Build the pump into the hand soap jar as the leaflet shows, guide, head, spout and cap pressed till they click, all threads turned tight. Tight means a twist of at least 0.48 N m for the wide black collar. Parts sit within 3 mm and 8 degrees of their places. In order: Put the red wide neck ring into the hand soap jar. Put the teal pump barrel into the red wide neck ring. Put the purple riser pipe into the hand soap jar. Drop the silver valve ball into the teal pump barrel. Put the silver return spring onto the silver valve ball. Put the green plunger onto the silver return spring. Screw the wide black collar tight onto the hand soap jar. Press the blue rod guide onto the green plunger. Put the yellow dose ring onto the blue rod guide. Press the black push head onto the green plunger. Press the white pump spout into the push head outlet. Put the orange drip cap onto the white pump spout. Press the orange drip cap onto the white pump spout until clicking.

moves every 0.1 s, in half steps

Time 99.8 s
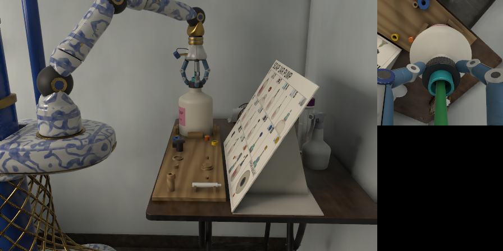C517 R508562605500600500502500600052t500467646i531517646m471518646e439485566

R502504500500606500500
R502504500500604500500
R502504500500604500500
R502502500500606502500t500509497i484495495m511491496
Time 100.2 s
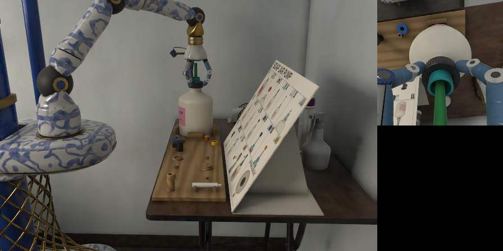C517 R508562605500600500572500569052t500467646i531517646m471517646e437485569

R504504499500606502500
R504504497500604500500
R504504497500604500500
R504504497500606500500
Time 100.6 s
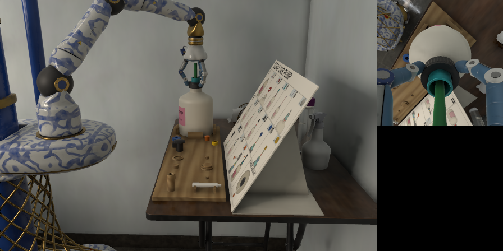C517 R508562605500600500600500498052t500466646i531516646m471516646e435485572

R504504497500606500500
R502504498500604500500
R502504498500604500500i486497496m512494496
R504504497498606500500
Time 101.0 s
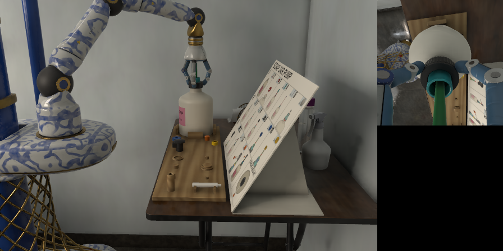C517 R508562605500600500570500428052t500465646i530516645m470515646e433486576

R504502497498606500500
R504504497500604500500
R504504497500604500500
R504504497500606500500
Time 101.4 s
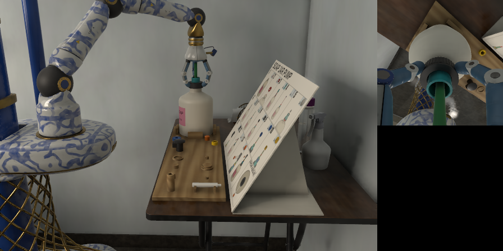C517 R508563605499600500499500400052t500466646i529517645m469515646e432488579

R502504498500604498500i488496497m514495496
R502504498500604498500
R502504498498604500500
R504504497498588500500
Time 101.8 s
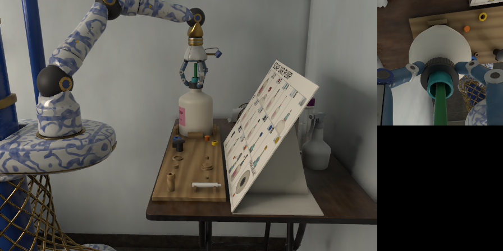C517 R508563605500600500430500429052t500466646i528517645m469516646e430490583

R504504497500564500500i489494497
R501502496500536500500
R501502496500514500500
hold
